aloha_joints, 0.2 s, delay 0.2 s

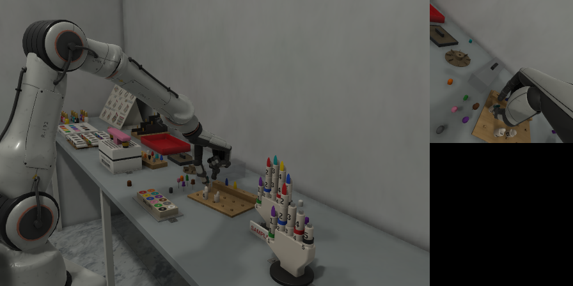R joints 5 12 110 -28 21 24, 690 -62 64, 7 -2 -100, 96 -27 7, 9, tips 21 45 176, 23 88 178, 8 62 106, -14 57 94, -30 55 84. Torso joints 353. Base. Camera -328 -705 508, 82 50 -26, 53 -85 2
[0.088, 0.209, 1.925, -0.489, 0.369, 0.423, 0.07, 0.021, 0.045, 0.176, 0.023, 0.088, 0.178, 0.008, 0.062, 0.106, -0.014, 0.057, 0.094, -0.030, 0.055, 0.084, 0.353, 0.000, 0.000, 0.000]

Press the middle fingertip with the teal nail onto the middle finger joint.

[0.087, 0.213, 1.936, -0.516, 0.354, 0.459, 0.00, 0.022, 0.052, 0.176, 0.024, 0.084, 0.178, 0.007, 0.062, 0.106, -0.014, 0.057, 0.094, -0.030, 0.056, 0.084, 0.353, 0.000, 0.000, 0.000]
